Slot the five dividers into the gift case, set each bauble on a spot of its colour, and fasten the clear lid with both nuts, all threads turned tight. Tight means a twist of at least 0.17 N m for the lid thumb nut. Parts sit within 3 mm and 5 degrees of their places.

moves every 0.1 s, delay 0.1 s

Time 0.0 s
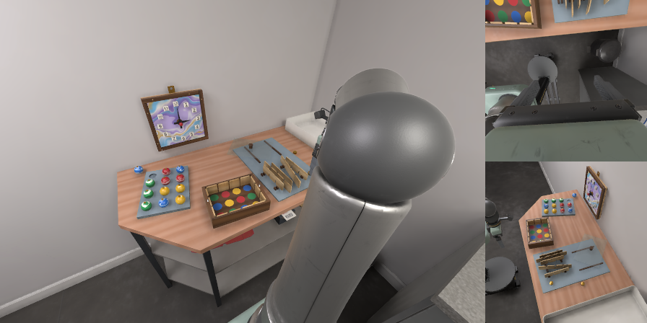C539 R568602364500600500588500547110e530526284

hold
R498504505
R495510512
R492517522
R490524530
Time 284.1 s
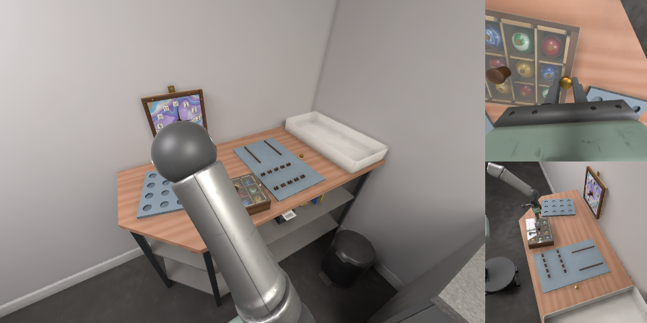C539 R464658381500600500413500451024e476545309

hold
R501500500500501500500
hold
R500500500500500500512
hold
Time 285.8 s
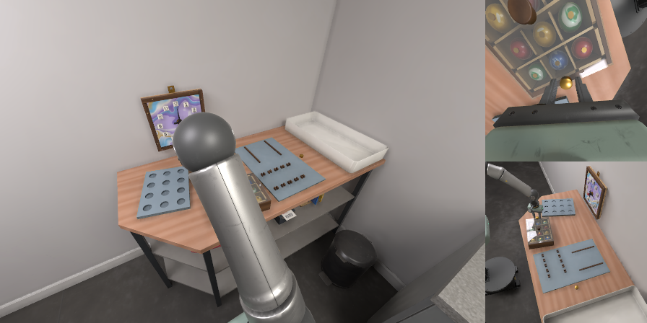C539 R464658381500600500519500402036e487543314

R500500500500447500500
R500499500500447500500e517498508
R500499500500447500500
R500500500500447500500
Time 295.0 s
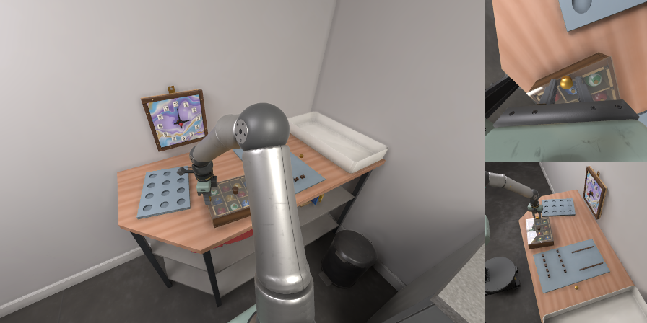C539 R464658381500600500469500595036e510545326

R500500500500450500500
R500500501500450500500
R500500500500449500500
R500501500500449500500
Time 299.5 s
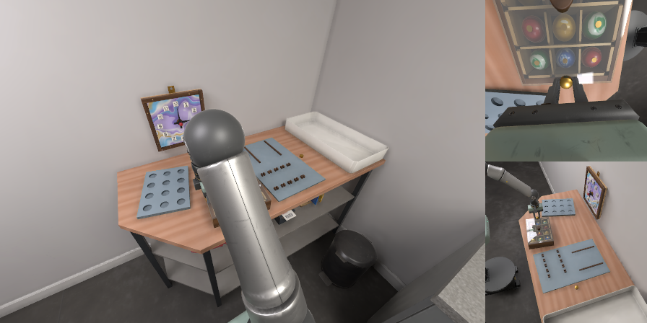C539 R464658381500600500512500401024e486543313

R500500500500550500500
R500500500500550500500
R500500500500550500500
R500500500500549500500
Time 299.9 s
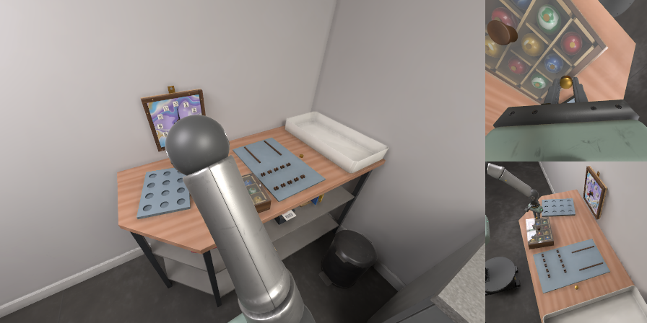C539 R464658381500600500440500420024e479544310

R500500500500540500500
R500500500500529500500
R500500500500516500500
hold
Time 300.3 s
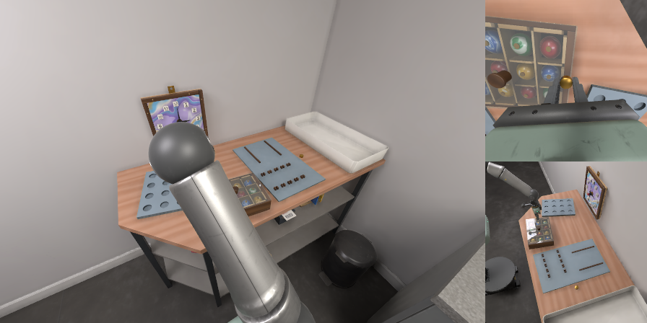C539 R464658381500600501411500455024e475546309

hold
R500500500500500500512
hold
hold
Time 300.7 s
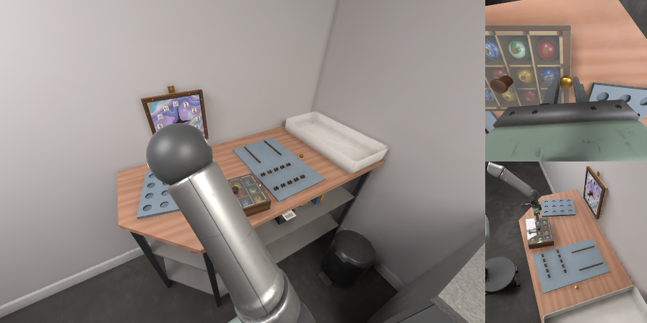C539 R464658381500600501410500456036e475546309

hold
R500500499500497500500
R500500499500485500500
R500500500500472500500
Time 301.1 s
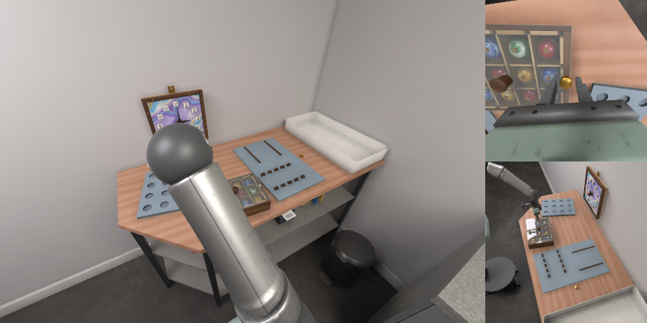C539 R463658381500600500415500447036e476545309

R501500501500459500500
R500500500500451500500
R500500500500448500500
R500500500500447500500
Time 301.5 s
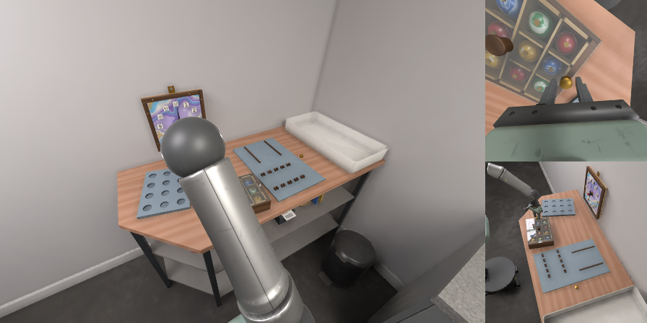C539 R464659381500600500469500405036e482544312

R500500500500447500500
R500500500500447500500
R500500500500447500500
R500500500500447500500
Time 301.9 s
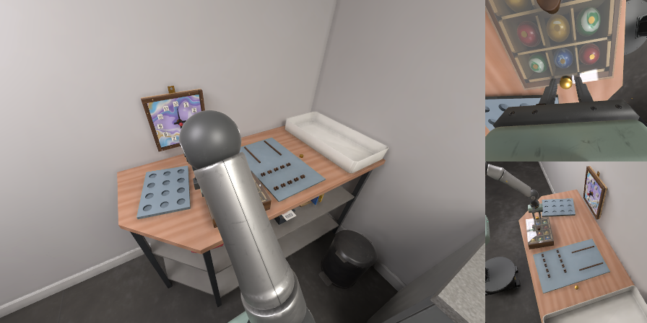C539 R464658381500600500548500412036e488543315

R500500500500447500500
R500500500500447500500e517500508
R500500500500447500500
R500499500500447500500
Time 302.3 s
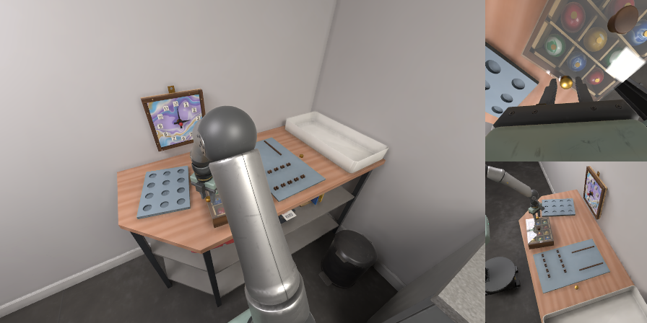C539 R464658381499600500597501475036e495542318

R500499500500447499500
R500500500500447499500
R500501500500447500500
R500500500500447500500
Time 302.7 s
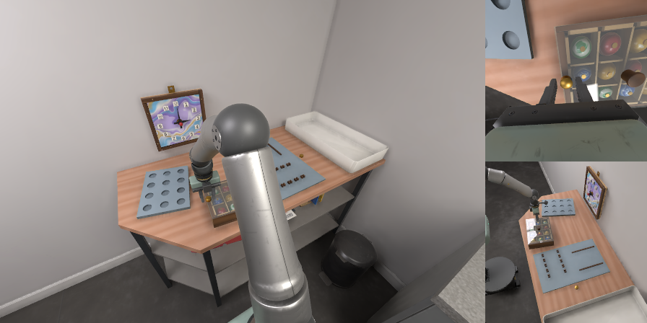C539 R464658381500600500585500553036e501543321

R500500500500447500500
R500500500500447500500
R500501500500447500500
R500501500500446500500
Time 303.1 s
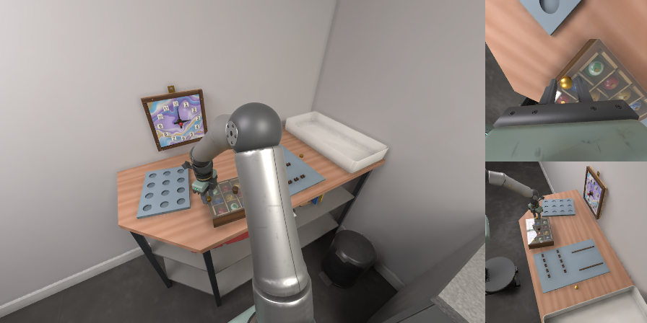C539 R463658381500600500509500600036e507544324

R500500500500447500500
R501499500500447500500
R500500500500447500500e518506511
R500501500500447500500
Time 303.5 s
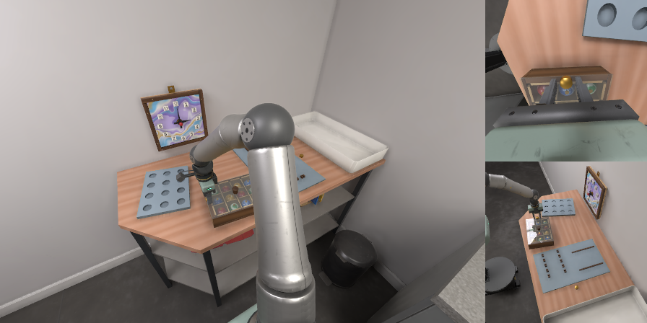C539 R464658381500600500434500575036e514546328

R500500500500447500500
R500500499500450500500
R500500500500458500500
R500500500500469500500
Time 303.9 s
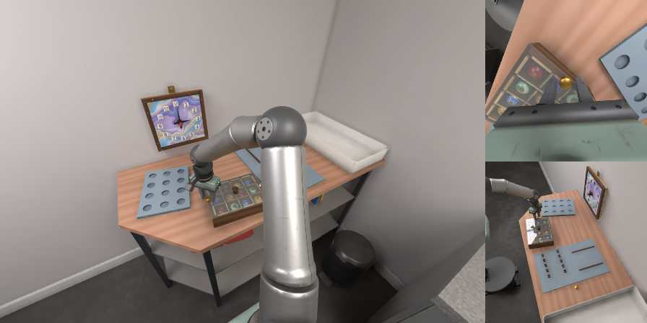C539 R464658381500600500402500521036e520549332

R500500501500483500500
hold
hold
R500500500500501500484
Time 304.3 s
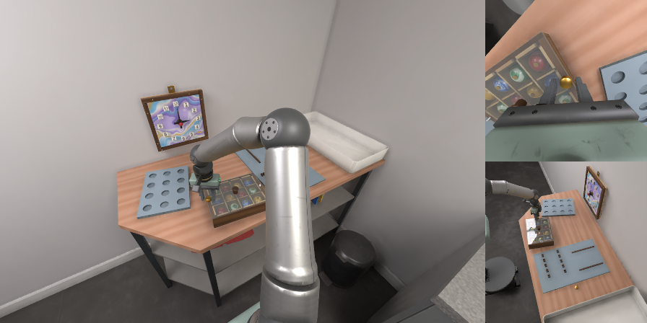C539 R464658381500600500400500506036e521549332

hold
hold
hold
hold
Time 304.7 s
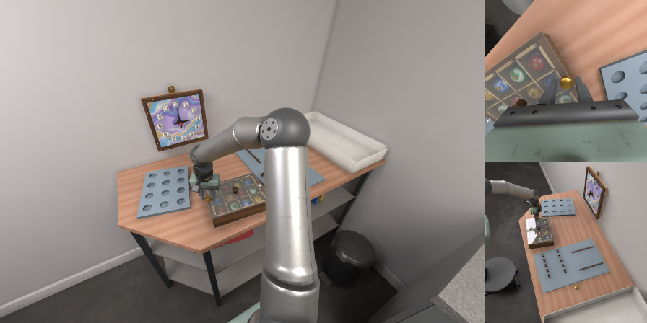C539 R464658381500600500400500506024e521549332

hold
R500500499500502500500
R500500499500514500496
R500500499500528500500
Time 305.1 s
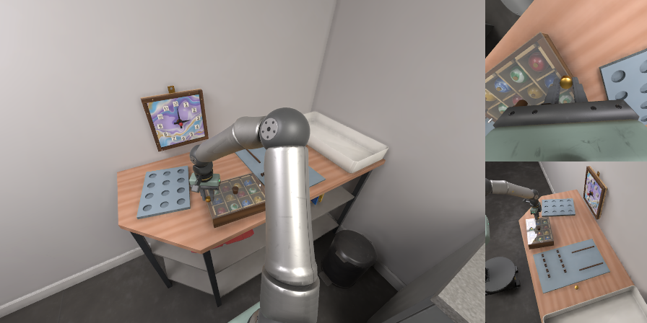C539 R464658381500600500402500521024e520549332

R500500499500541500500
R500500499500549500500
R500500499500552500500
R500500500500554500500
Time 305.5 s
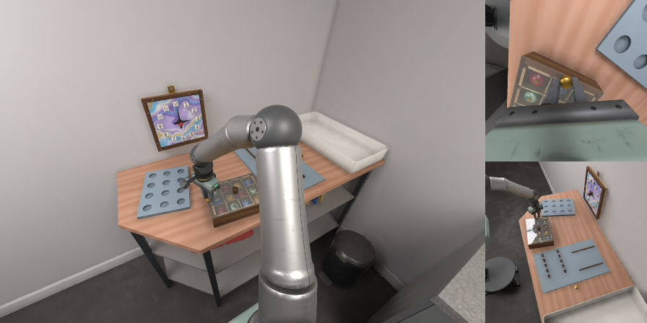C539 R464658381500600500434500575024e514546328

R499500500500554500500
R499500500500553500500
R499500500500553500500
R499500500500553500500
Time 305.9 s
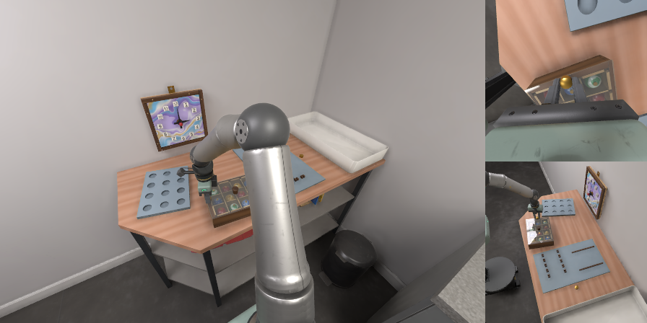C539 R464658381500600500520500598024e507544325

R499500500500553500500
R499500500500553500500
R499500500500553500500
R499500500500553500500
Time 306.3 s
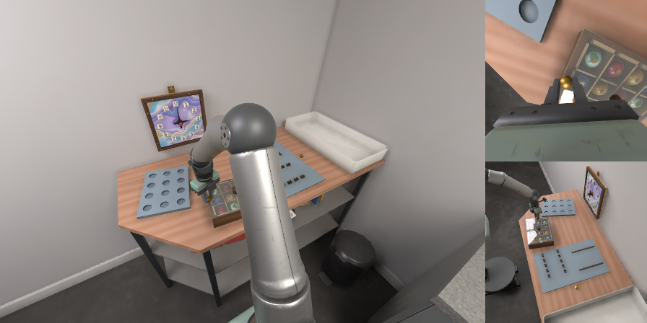C539 R464658381500600500580500561024e501543321

R499500500500553500500
R500500500500553500500
R500500500500553500500e490500495
R500500500500553500500
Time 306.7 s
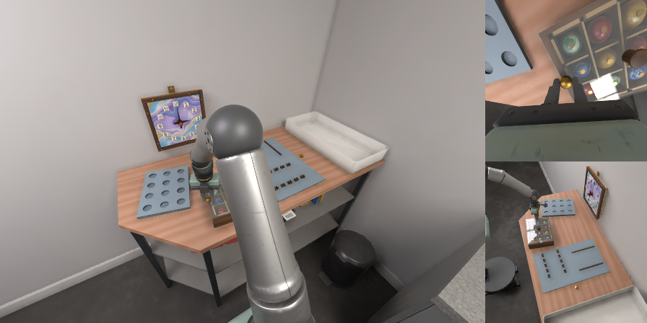C539 R464658381500600500599500484024e495542318

R500500500500553500500
R500500500500553500500
R500500500500553500500
R500500500500553500500
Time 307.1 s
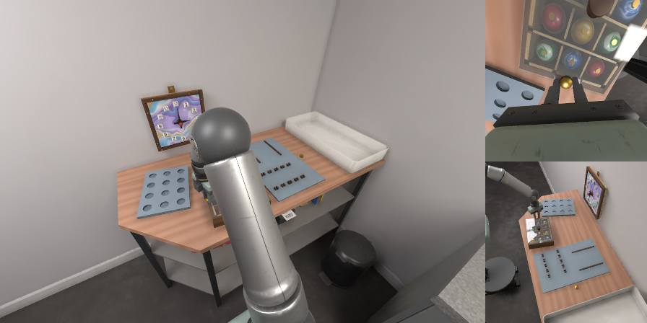C539 R464658381500600500556500417024e489543315

R500500500500553500500
R500500500500553500500
R500500500500553500500
R500500500500553500500
